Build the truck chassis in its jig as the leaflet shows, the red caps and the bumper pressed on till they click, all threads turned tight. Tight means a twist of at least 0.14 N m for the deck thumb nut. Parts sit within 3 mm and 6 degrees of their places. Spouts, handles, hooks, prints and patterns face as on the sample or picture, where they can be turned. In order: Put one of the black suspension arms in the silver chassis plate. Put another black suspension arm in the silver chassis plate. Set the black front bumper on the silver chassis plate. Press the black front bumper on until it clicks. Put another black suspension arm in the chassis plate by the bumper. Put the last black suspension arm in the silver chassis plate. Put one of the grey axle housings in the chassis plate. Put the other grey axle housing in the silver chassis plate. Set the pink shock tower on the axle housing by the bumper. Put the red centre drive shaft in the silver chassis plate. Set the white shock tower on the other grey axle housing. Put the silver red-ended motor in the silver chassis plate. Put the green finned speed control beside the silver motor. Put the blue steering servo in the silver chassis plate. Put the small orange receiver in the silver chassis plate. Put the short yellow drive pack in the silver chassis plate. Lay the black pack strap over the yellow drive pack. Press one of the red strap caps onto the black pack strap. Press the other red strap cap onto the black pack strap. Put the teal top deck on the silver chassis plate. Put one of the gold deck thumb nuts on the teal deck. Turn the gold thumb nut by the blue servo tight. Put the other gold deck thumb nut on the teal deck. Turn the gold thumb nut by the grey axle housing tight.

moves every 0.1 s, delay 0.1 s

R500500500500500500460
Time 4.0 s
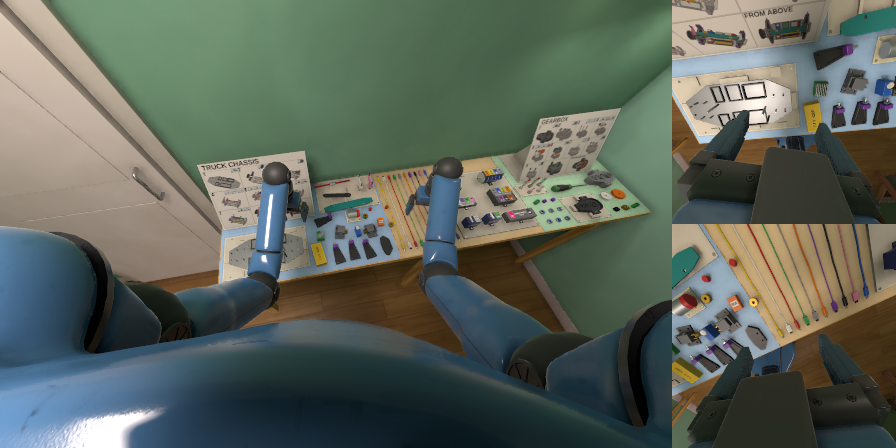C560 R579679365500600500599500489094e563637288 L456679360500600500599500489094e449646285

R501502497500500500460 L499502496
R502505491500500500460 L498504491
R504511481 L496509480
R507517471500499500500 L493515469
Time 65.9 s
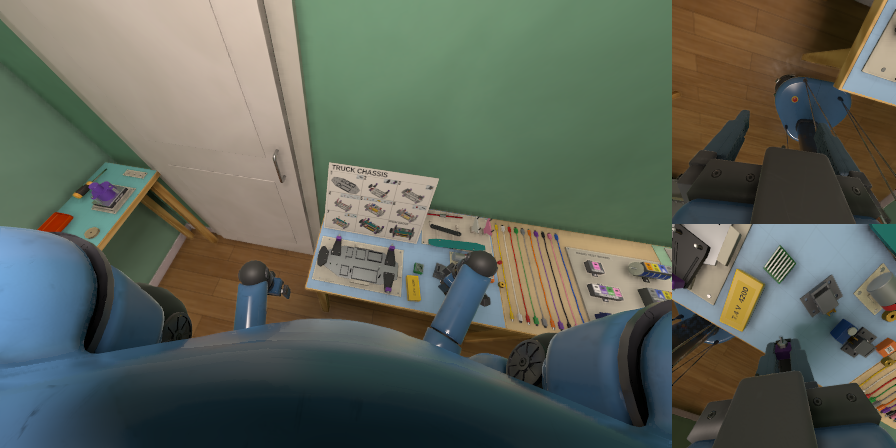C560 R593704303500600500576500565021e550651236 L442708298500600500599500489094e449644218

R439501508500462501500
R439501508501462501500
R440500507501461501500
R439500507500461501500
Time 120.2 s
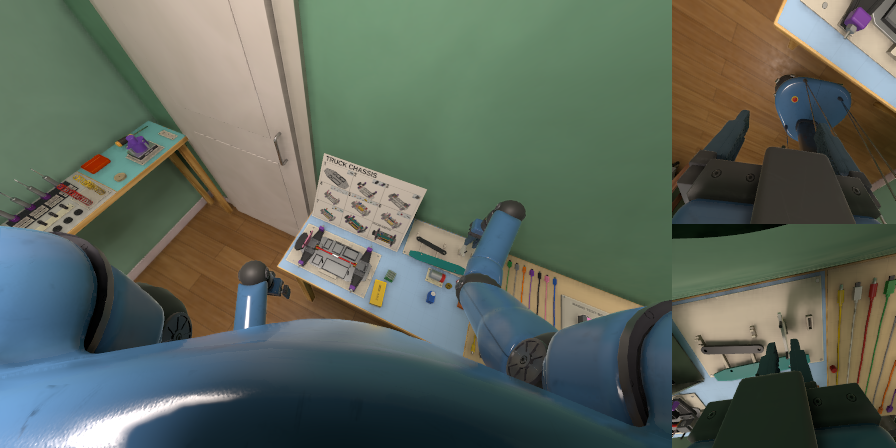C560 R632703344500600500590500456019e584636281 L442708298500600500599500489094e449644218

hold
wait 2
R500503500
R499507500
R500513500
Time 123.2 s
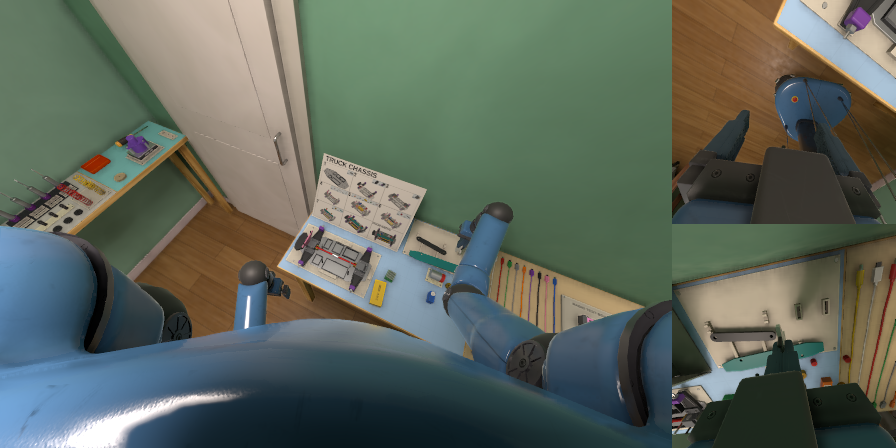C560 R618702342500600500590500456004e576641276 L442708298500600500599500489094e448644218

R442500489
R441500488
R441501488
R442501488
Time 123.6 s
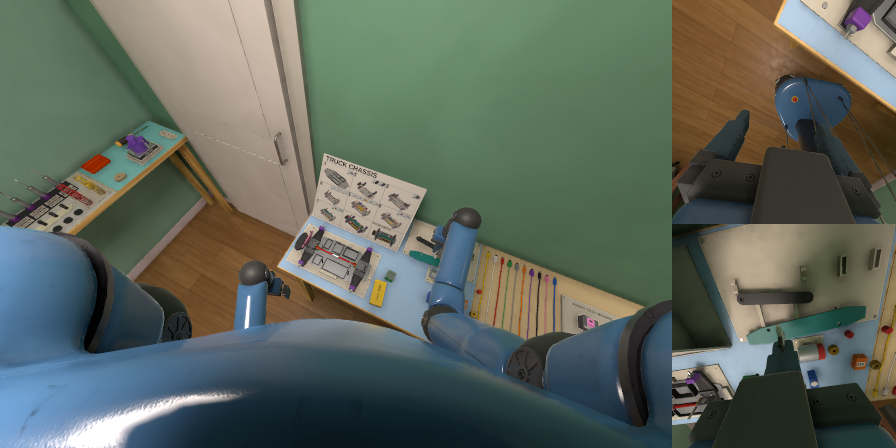C560 R593702337500600500590500456004e563648264 L442708298500600500599500489094e449644218

R441500488
R441500488
R441501488
R442501489
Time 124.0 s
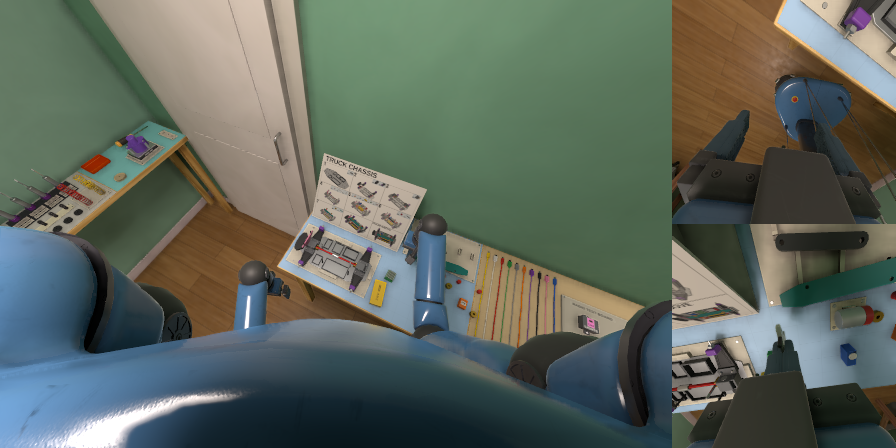C560 R566702331500600500590500456004e555650253 L442708298500600500599500489094e449644218

R442500489
R442500489
R446500490
R455501491
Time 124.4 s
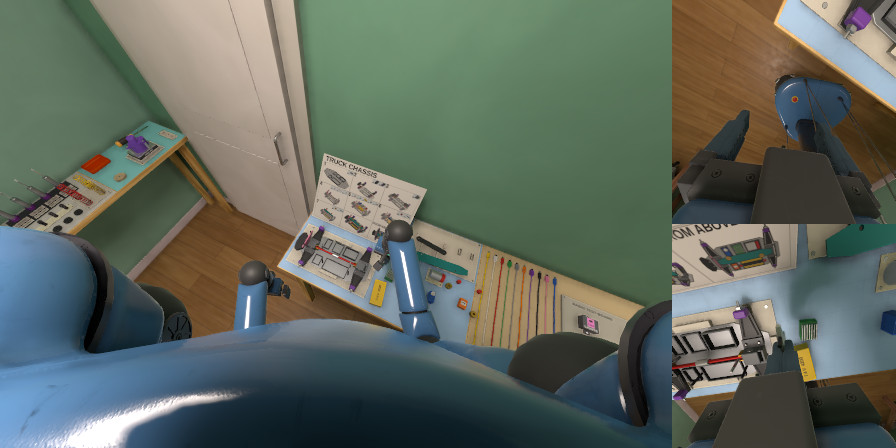C560 R541702326500600500590500456004e552651248 L442708298500600500599500489094e449644218

R466502493
R479504496
R489505499
R495504500
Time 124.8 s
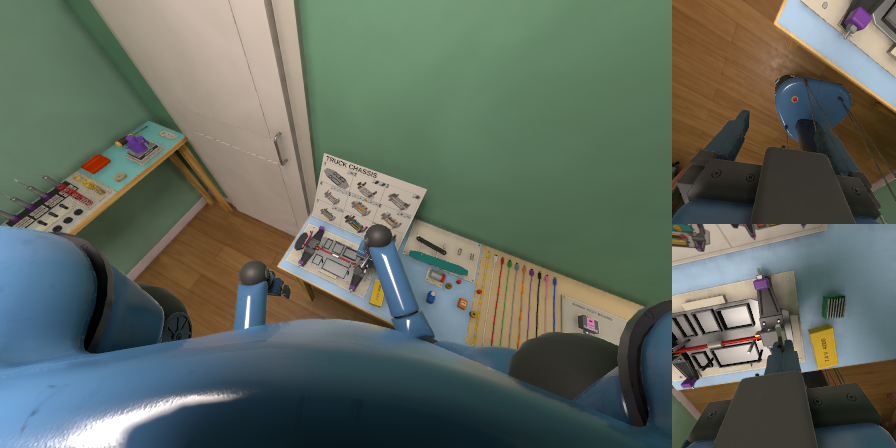C560 R528703323500600500590500456004e551651247 L442708298500600500599500489094e449644218

R498502500
hold
hold
R500500500
hold
R500500500
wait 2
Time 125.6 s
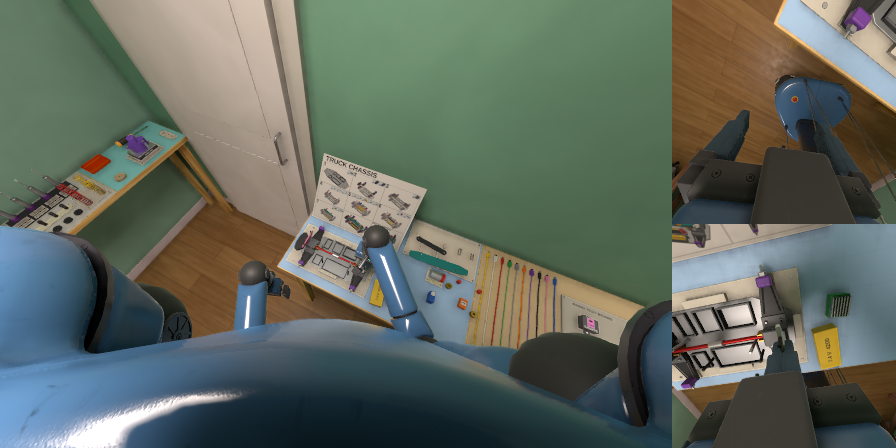C560 R527705324500600500590500456004e551651247 L442708298500600500599500489094e449644218

hold
R500502500
R500503500500501499500
R500504500
R500505500500500500500
R500505500
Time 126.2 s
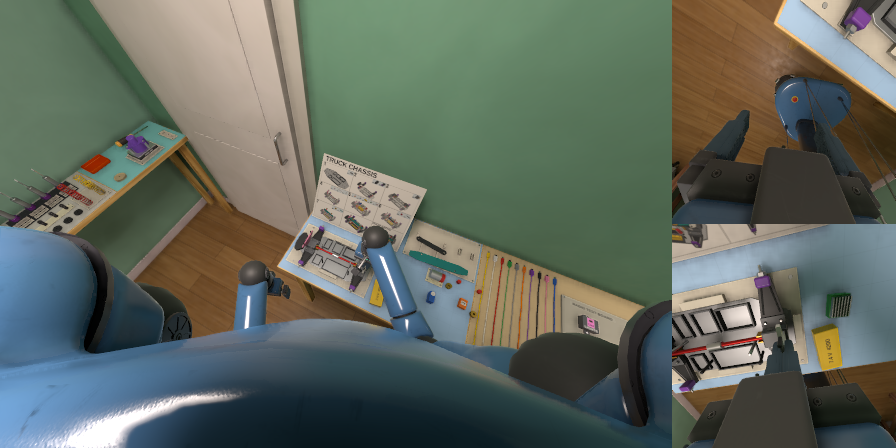C560 R527706324501600500589500455004e551651247 L442708298500600500599500489094e449644218

R500505500
R500505499
R500505499
R500504500
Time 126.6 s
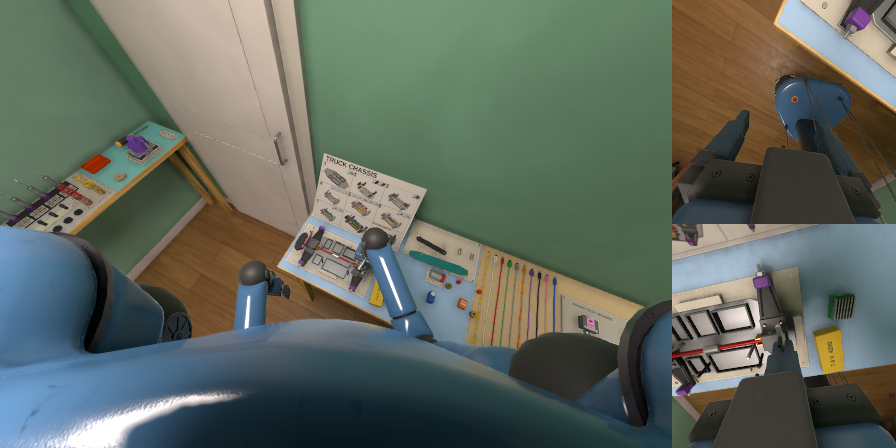C560 R527708323500600500590500456004e551651247 L442708298500600500599500489094e449644218

R500504500
R500505500
R500504500
hold
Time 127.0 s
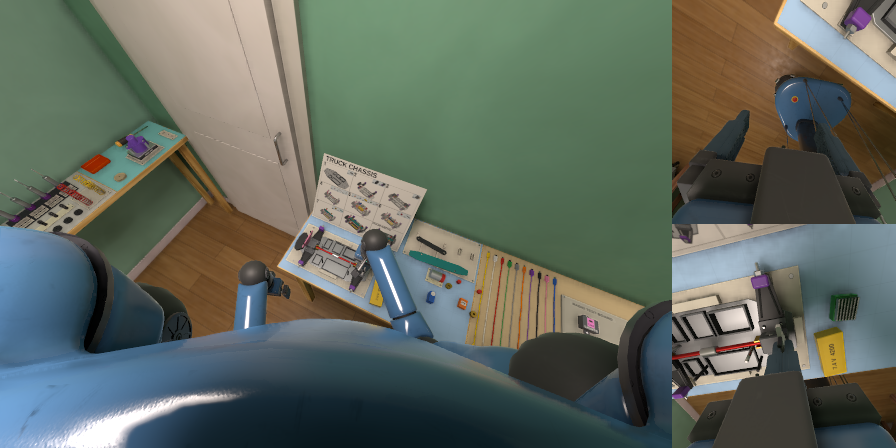C560 R527711323500600500590500456004e551651247 L442708298500600500599500489094e449644218

hold
R500500500500500500510
hold
hold
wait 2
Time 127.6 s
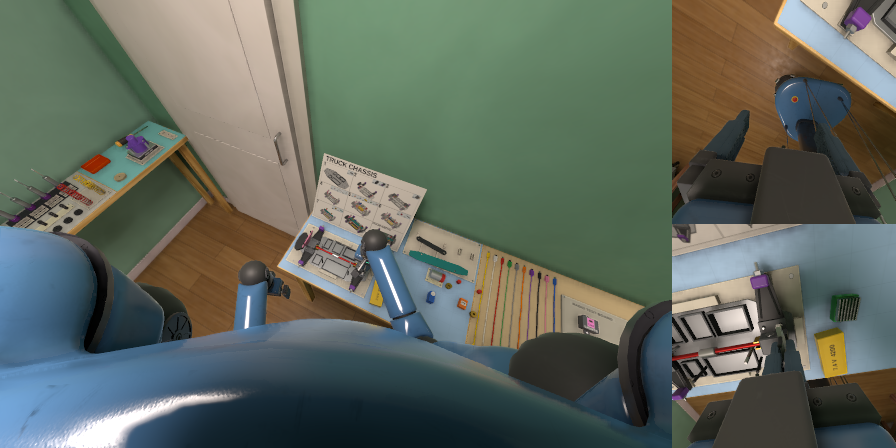C560 R527711323500600500590500456014e551651247 L442708298500600500599500489094e449644218

hold
hold
hold
hold
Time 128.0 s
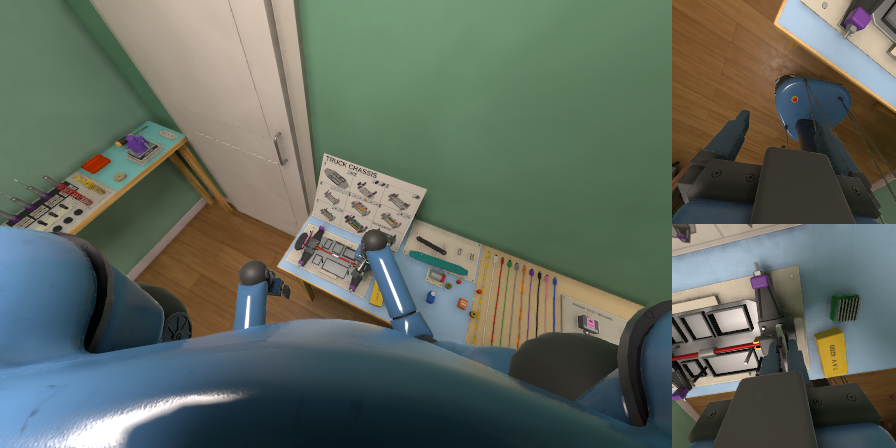C560 R527711323500600500590500456014e551651247 L442708298500600500599500489094e449644218

hold
hold
hold
R500495500
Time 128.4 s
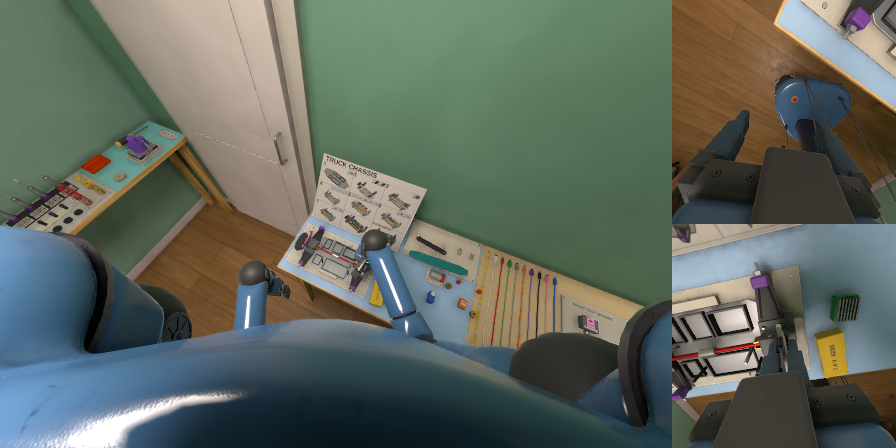C560 R527711323500600500590500456014e551651247 L442708298500600500599500489094e449644218

R500488500
R500479500
R501472500500500500540
R507475499500500500540
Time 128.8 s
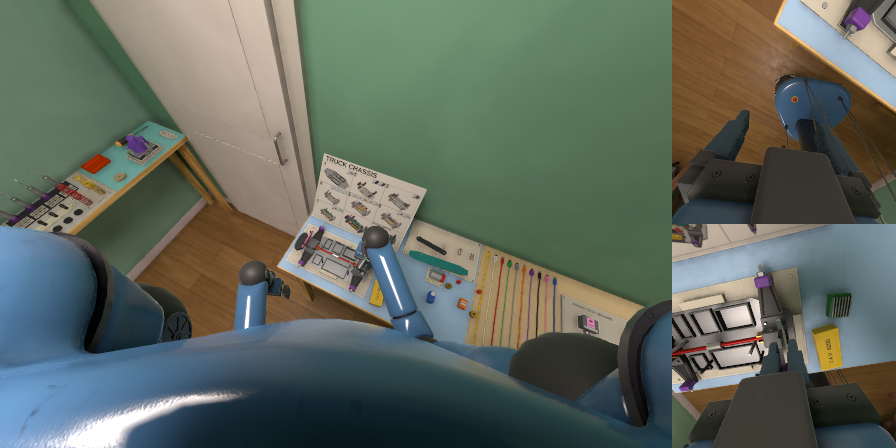C560 R527704324500600500590500456014e551651247 L442708298500600500599500489094e449644218

R515482498500500500540
R527490497499500500540
R538497497500500500540
R549500496500500500537
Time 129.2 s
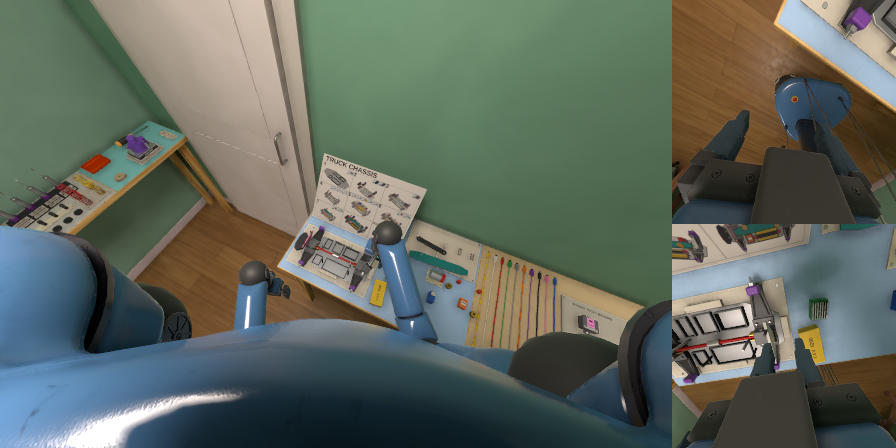C560 R536697323500600500590500456038e552651246 L442708298500600500599500489094e449644218

R558500495
R562500495500501499500
R562500495
R562501495
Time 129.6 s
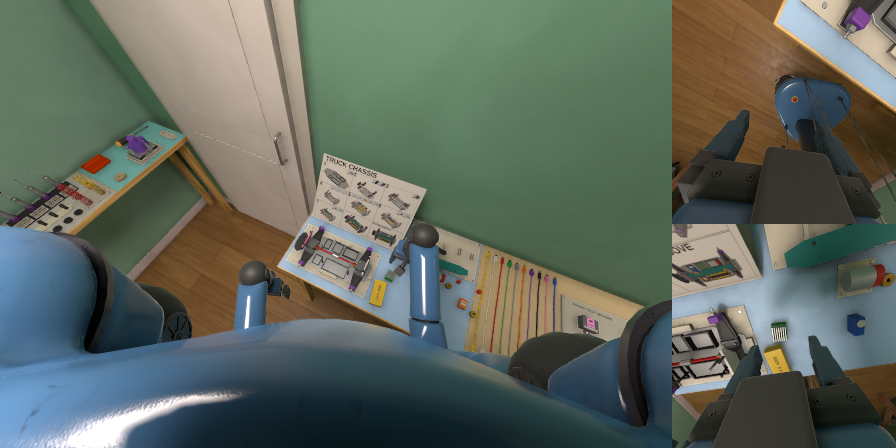C560 R562697320499600500589501455068e553651242 L442708298500600500599500489094e449644218

R561503495
R558510496
R553518496
R542526497
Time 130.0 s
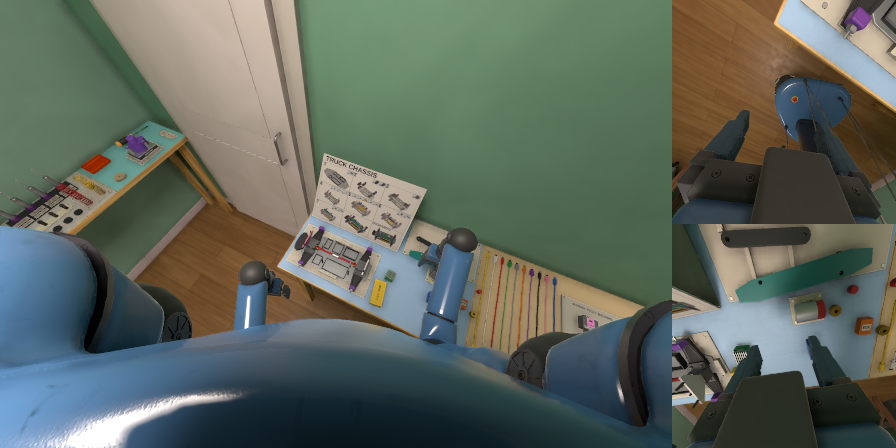C560 R588700318499600500589501455068e555651245 L442708298500600500599500489094e449644218

R530530498500501499500
R517523499
R507513500
R502507500
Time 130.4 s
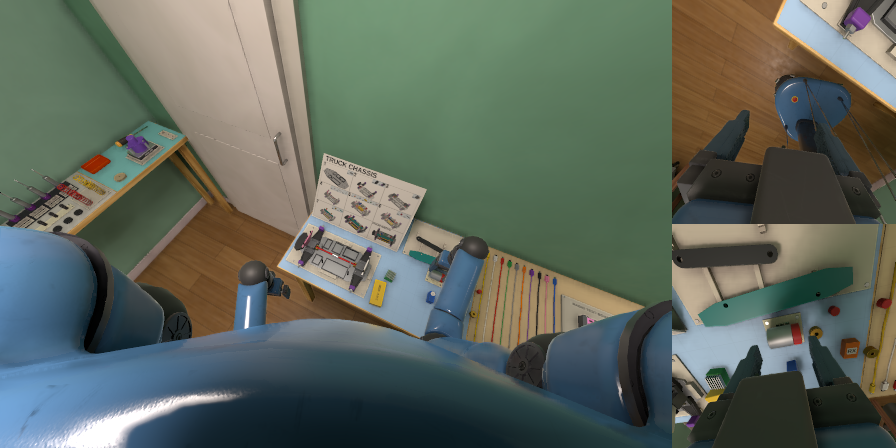C560 R599711317500600500589500454068e557651249 L442708298500600500599500489094e448644218

R500503500
hold
hold
hold
R500500500
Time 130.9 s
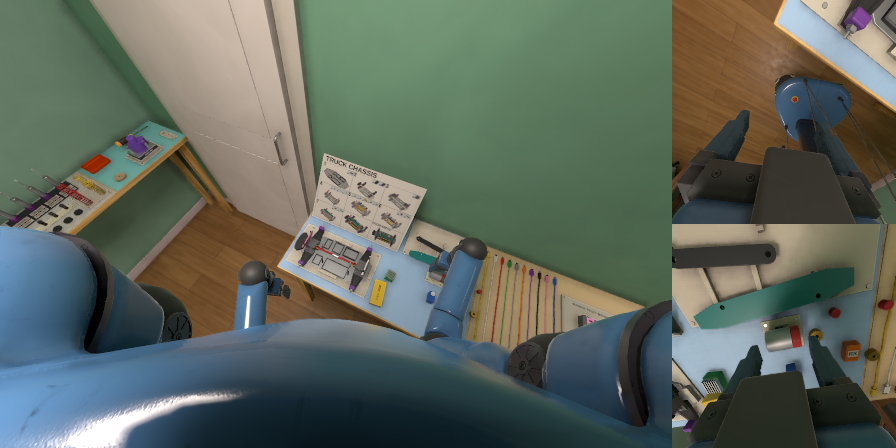C560 R599712317500600500589500454068e558651249 L442708298500600500599500489094e449644218

hold
R500500500
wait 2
R500503500500499500500
R499507500
R499513500500499500500
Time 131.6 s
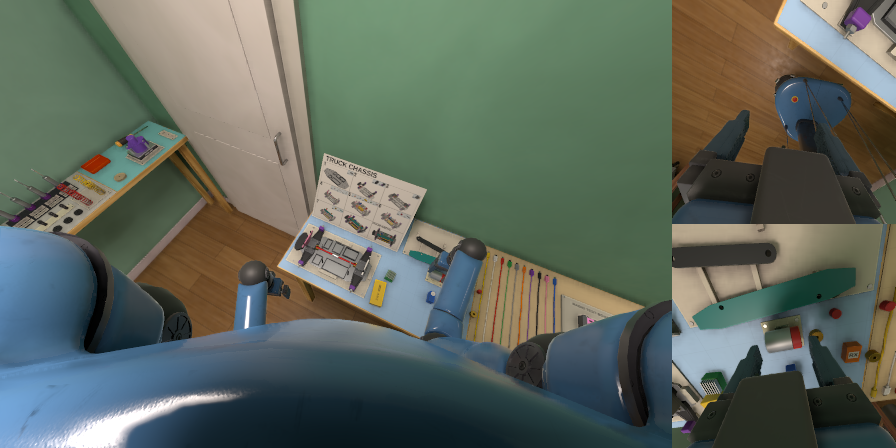C560 R599714317500600500589500455068e558651249 L442708298500600500599500489094e449644218

R500516499
R500514500
R500509500
R500504500
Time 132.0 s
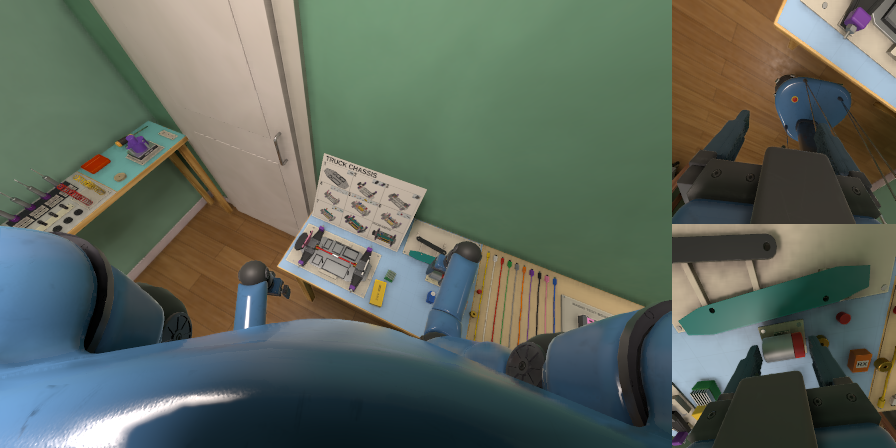C560 R599720317500600500589500455068e558651249 L442708298500600500599500489094e449644218

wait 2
R500499500500500500460
R500499500500500500460
R500500500500500500460
hold
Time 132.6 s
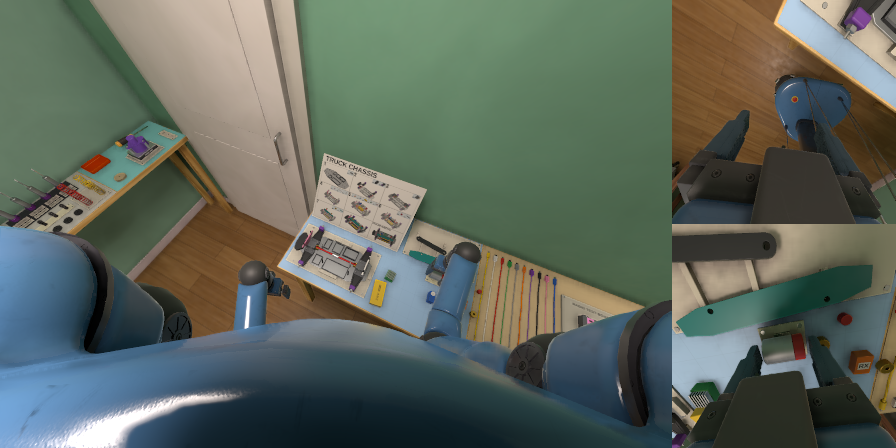C560 R599720317500600500589500455068e558651250 L442708298500600500599500489094e449644218

R500500500500500500460
R500499500500500500490
R500499500500500500490
R500499500500500500490
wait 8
R500494500
